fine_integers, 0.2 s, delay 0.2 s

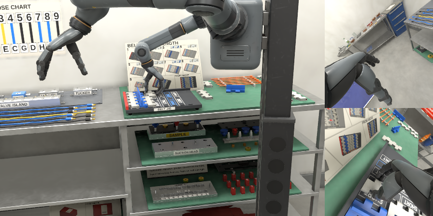R 466 -440 64, 29 4 -96, -91 -30 -29, 39, tips 16 20 123, 26 76 125, 6 75 124, -15 72 121. L 541 404 352, 0 0 -100, -92 -39 0, 96, tips 17 13 122, 29 -106 123, 6 -107 125, -18 -107 121. Base. Camera 38 1457 598, 19 -93 -31, -98 -18 -3
46579,-44050,6402,-23576,17208,-3149,3947,1645,1961,12349,2622,7637,12474,560,7478,12407,-1480,7169,12096,54134,40350,35190,-26166,17377,-34,9600,1686,1264,12196,2906,-10598,12349,560,-10690,12459,-1799,-10703,12099,0,0,0

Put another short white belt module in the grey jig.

46029,-43186,6916,-22332,16339,-4694,3985,1649,1899,12350,2601,7613,12484,560,7441,12410,-1480,7420,12096,54184,40427,35149,-26168,17374,-30,9600,1685,1264,12196,2906,-10598,12349,560,-10690,12459,-1799,-10703,12099,3,0,-4
